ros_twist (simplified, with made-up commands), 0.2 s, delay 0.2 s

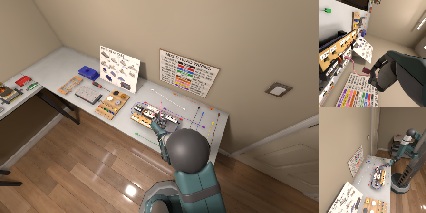R 5 593 215, 44 81 -39, -80 55 26, 0, tips 15 43 108, 19 52 110, 7 46 63. Base. Head 82 58. Camera -50 241 931, 7 52 -85, 99 -14 0

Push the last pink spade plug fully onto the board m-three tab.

twist: {linear: {x: -0.116, y: 0.068, z: -0.014}, angular: {x: 0.36, y: -0.32, z: 0.17}}
gripper: {position: 0.000}
thumb: {thumb_x: -0.003, thumb_y: -0.014, thumb_z: 0.012}
index: {index_x: -0.003, index_y: 0.010, index_z: 0.013}
middle: {middle_x: 0.000, middle_y: 0.000, middle_z: 0.000}
cmd_vel: {linear: {x: 0.000, y: 0.000}, angular: {z: 0.00}}
head: {pan: 0.00, tilt: 0.00}
